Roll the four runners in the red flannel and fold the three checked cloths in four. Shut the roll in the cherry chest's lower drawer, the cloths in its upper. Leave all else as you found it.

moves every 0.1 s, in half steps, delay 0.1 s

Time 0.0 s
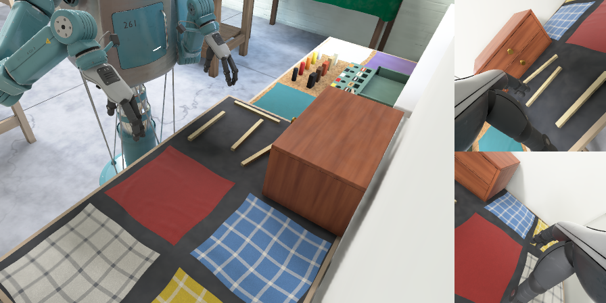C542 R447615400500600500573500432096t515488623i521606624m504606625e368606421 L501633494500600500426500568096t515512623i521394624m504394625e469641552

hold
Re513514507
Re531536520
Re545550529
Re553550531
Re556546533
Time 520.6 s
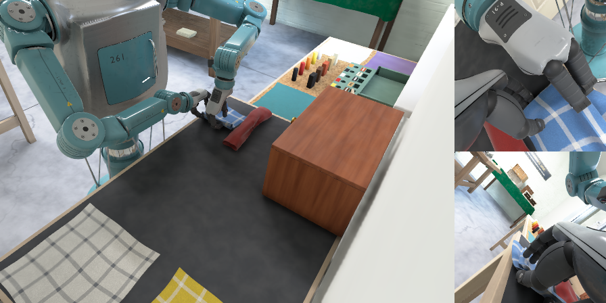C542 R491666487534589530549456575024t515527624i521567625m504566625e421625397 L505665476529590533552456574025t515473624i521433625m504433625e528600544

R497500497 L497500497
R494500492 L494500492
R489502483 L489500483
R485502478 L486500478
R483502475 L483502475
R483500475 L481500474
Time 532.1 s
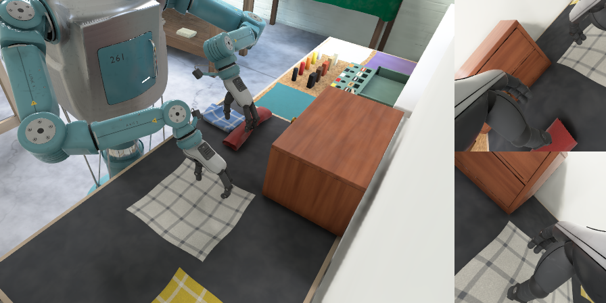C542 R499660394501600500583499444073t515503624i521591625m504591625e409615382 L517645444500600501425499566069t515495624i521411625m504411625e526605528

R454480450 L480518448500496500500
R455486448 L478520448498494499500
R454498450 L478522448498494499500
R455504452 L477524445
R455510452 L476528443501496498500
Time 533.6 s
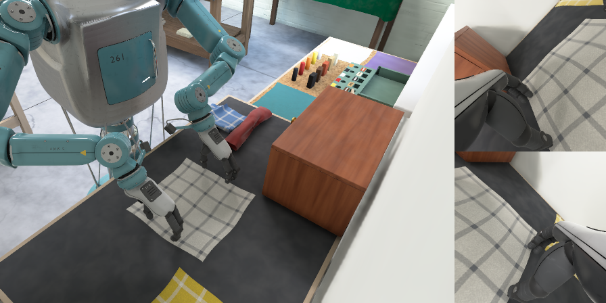C542 R471665364501600499582499443072t515504624i521590625m504591625e378608373 L503665411500600500419500558072t515497624i521410625m504410625e507614495

R500514500 L500512500
L500506500
hold
R500500500
hold
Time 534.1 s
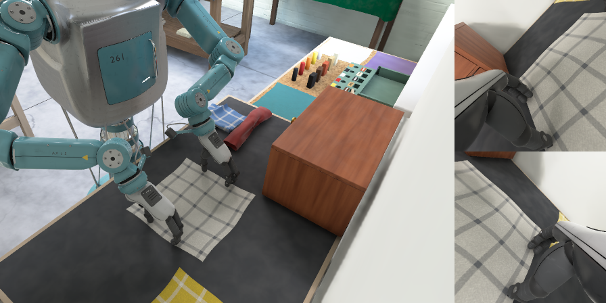C542 R471668364501600499582499443072t515504624i521590625m504591625e378610373 L503668411500600500419500558072t515497624i521410625m504410625e507616495

L500502500
R500504500 L500504500
R500508500 L500508500
R500510500 L500508500
L500510500
hold
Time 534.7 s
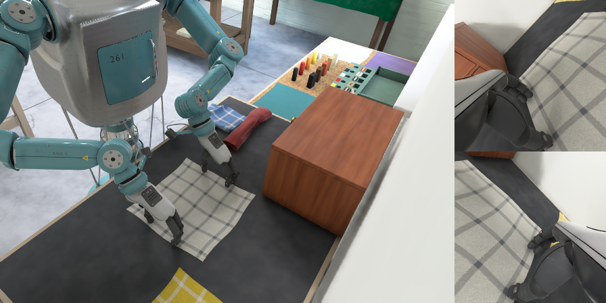C542 R472668364501600499582499443072t515503624i521590625m504590625e378610373 L503668411501600499419501558072t515497624i521410625m504410625e506616495

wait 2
Rt500506500i500494500m500495500 Lt500494500i500505500m500505501
hold
Rt500507500i500494500m500495500 Li500505500
Rt500507500i500494500m500495500 Lt501494500i500505500m500505500
Ri500495500m500495500 Li500505500m500505500
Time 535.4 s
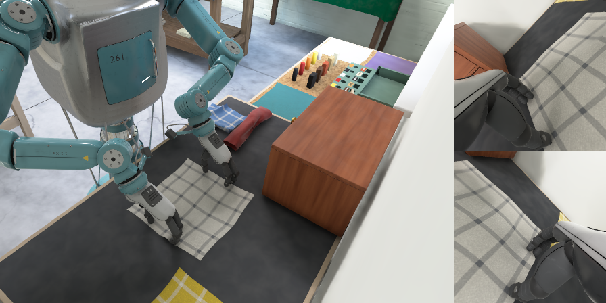C542 R471668364501600499582499443064t515506624i521584625m504586625e379610373 L503668411501600499419501558065t515494624i521415625m504413625e506616495

Rt500507500i500495500m500495500 Lt501494500i500505500m500505500
Ri500495500m500496500 Lt500494500i500505500m500505500
Rt500506500i500495500m500496500 Lt500494500i500505500m500505500
Rt501506500i500495500m500496500 Li500505500m500505500
Rt501506500i500495500m500496500 Lt501495500i500505500m500504500
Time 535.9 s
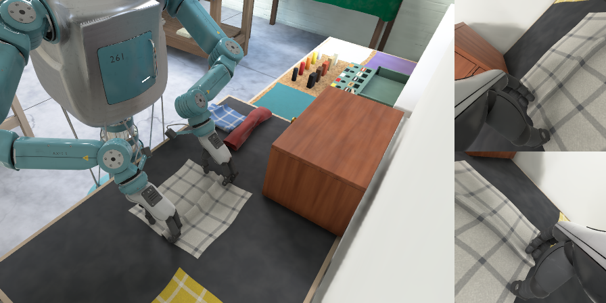C542 R472668364501600499582499443052t515510624i521577625m504579625e379610373 L503668411500600499419501558054t515489624i521421625m504420625e506616495

Ri500495500m500496500 Lt501495500i500505500m500504500
Rt500506501i500495500m500496501 Lt501495500i501505500m500504500
Ri500495500m500496501 Lt500495500i501505500m500504500
Ri500495500m500496500 Li500505500m500504500
Rt500506500i500495500m500495500 L500510500t500495500i500505500m500504500
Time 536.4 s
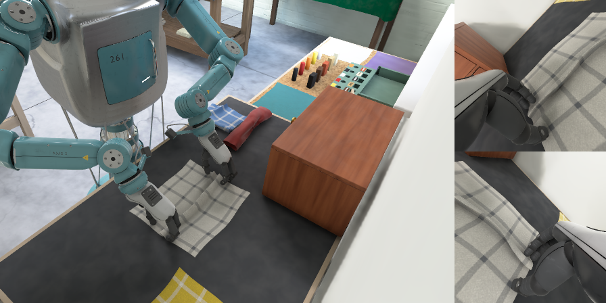C542 R471668364501600499582499443042t515514625i521570625m504573625e379610373 L503668411500600499419501558044t515485624i521426625m504426625e506616495

Ri500495500m500495500 Li500505500m500504500
R501510498500500500500t500507500i500495500m500495500 Lt500495500i500505500m500504500
Ri500495500m500495500 Lt500495500i500505500m500504500
Rt501507500i500495500m500495500 Li500505500m500504500
R499510497t501508500i500495500m500495500 Lt501495500i500505500m500504500
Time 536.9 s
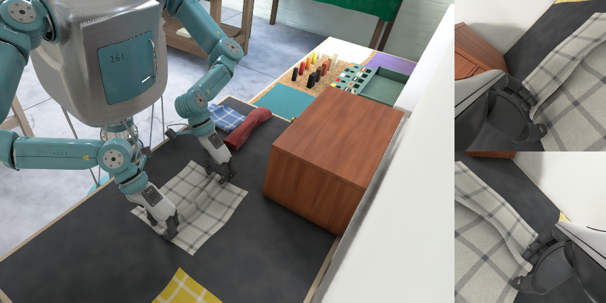C542 R472668364500600500582500443032t514517625i521562625m504565625e379610373 L503668411500600499419501558033t514480624i521432625m504432625e506616495

Rt501508500i500495500m500495500 Li500505500m500504500
Rt501509500i500494500m500495500 Lt501495500i500506500m500504500
Rt500509499i500494500m500495500 Lt500495500i500506500m500504500
Rt500509499i500494500m500495500 Lt500495500i500506499m500504500
Rt500509499i500494499m500495500 Lt500495500i500506499m500504500
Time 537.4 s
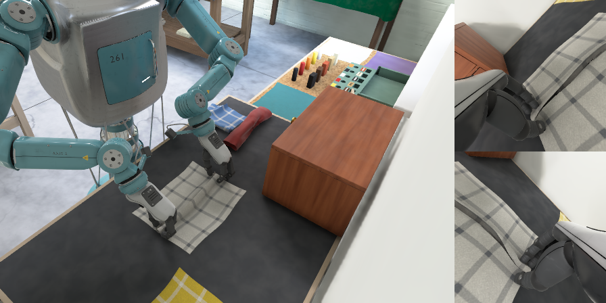C542 R472668364500600500582500443016t515525625i521554626m504557625e379610373 L503668411500600499419501558021t515475624i521440626m504438625e506616495

Ri500493499m500495500 Lt500495500i500505500m500504500
Rt500502500m500495500 Lt500495500i500504500m500504500
Rm500494500 Lt500494500i500505500m500504500
Rm500494499 Lt501494500i500505500m500504500
Rt501510499i500497499m500498499 Lt501499500i500505500m500504501
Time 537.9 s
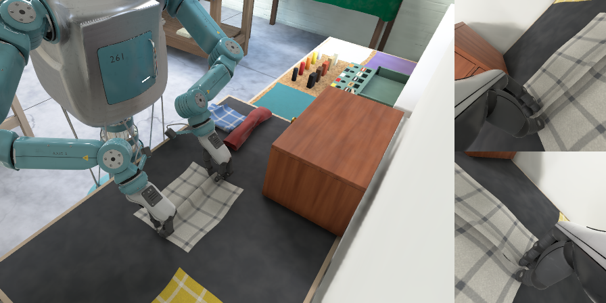C542 R472668364501600499582499443006t515527625i521547625m504550626e379610373 L503668411500600500419500558010t514471625i521447626m504445625e506616495

R498512499t501515497i499494498m500497498 Li500506498m500504500
Rt501520495i499491496m500495497 Lm500505500
Lm500505500
Rt501518495 Lt500496499m500501500
Ri498493497 Lt501491498i499502499m500500499
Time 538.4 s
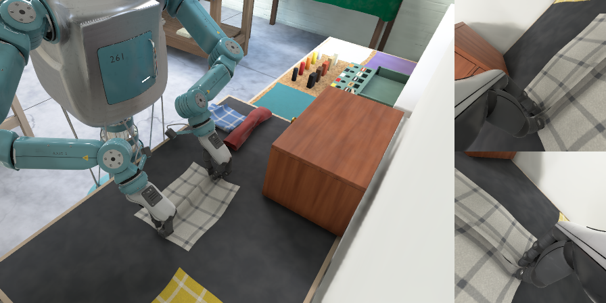C542 R472668364501600500582499443002t516530625i522545624m504549625e379610373 L503668411500600500419500558003t515471625i521455624m504452625e506616495

Lt501486497i499505498m500501498
Lt502483496i499507497m500503498
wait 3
L504510499
hold
R499512497
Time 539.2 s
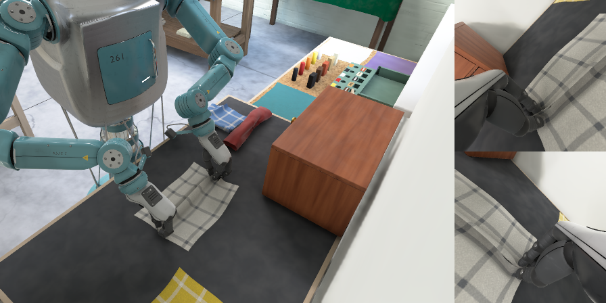C542 R472668364501600500582499443002t516530625i522545624m503549625e379610373 L503668411500600500419500558001t515469625i521454624m504451624e506616495

hold
R501512498
hold
Rm501495498 L504510499
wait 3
R501512496
L504510499
hold
hold
